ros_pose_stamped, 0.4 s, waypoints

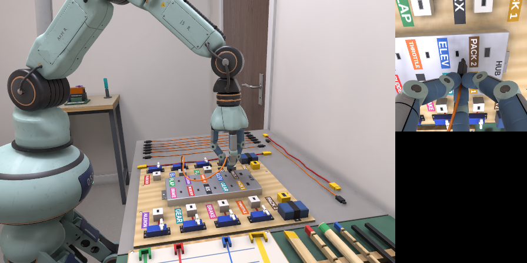R 478 -230 77, -1 -6 -100, 84 -54 3, 2, tips 0 -9 147, 8 5 147, -8 5 147. Base. Camera 302 -831 367, 15 94 -31, 98 -17 -4
pose: {position: {x: 0.4781, y: -0.2303, z: 0.0770}, orientation: {x: 0.878, y: 0.477, z: -0.018, w: 0.027}}
gripper: {position: 0.0021}
thumb: {thumb_x: 0.0000, thumb_y: -0.0089, thumb_z: 0.1473}
index: {index_x: 0.0077, index_y: 0.0049, index_z: 0.1470}
middle: {middle_x: -0.0078, middle_y: 0.0046, middle_z: 0.1472}
base: {forward: 0.0000, left: 0.0000, turn_left: 0.000}

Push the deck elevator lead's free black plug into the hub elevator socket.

pose: {position: {x: 0.4751, y: -0.2281, z: 0.0774}, orientation: {x: 0.944, y: 0.328, z: -0.025, w: 0.020}}
gripper: {position: 0.0003}
thumb: {thumb_x: 0.0000, thumb_y: -0.0076, thumb_z: 0.1464}
index: {index_x: 0.0063, index_y: 0.0035, index_z: 0.1463}
middle: {middle_x: -0.0064, middle_y: 0.0039, middle_z: 0.1466}
base: {forward: 0.0001, left: 0.0000, turn_left: 0.000}
